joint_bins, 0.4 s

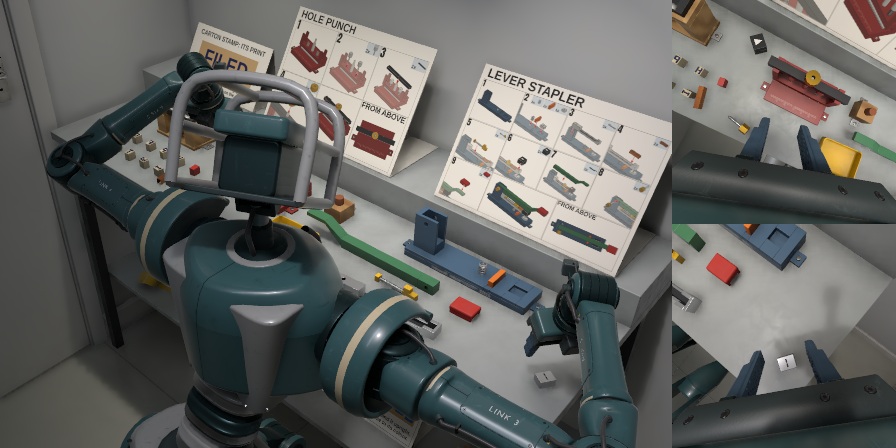R joints 83 92 -73 125 -78 74 -19, 373 -333 69, 27 31 -91, 77 -63 1, 57. L joints 92 95 -60 116 -90 99 34, 367 467 181, 40 10 -91, 24 -97 0, 40. Torso joints 258. Base. Camera -554 -658 966, 61 54 -58, 66 -75 1

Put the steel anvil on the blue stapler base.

121 138 122 126 133 122 100 133 128 128 128 128 128 128 128 90 128 128 128 128
